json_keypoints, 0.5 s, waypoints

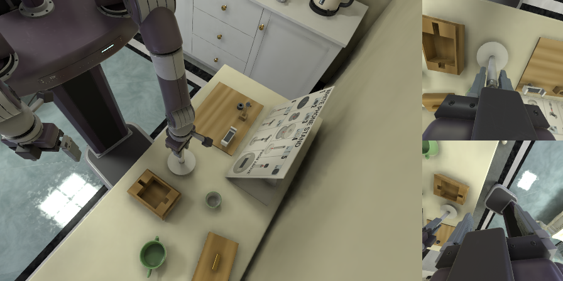R 299 -214 1094, 1 0 -100, -71 -70 -1, 94. L 450 76 930, 0 0 -100, -20 98 0, 31. Base. Camera 715 -154 1694, -25 38 -89, 72 69 9
{"right": {"points": [298.2, -214.3, 1213.9, 339.6, -173.9, 1094.3, 258.6, -254.1, 1093.5]}, "left": {"points": [450.5, 75.7, 1050.2, 444.9, 100.7, 930.2, 455.0, 50.5, 930.2]}, "base": [0.0, 0.0, 0.000]}

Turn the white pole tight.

{"right": {"points": [298.9, -214.1, 1213.9, 340.2, -173.9, 1094.2, 259.2, -254.1, 1093.6]}, "left": {"points": [450.3, 76.1, 1052.8, 435.6, 97.0, 932.8, 463.7, 54.6, 932.8]}}
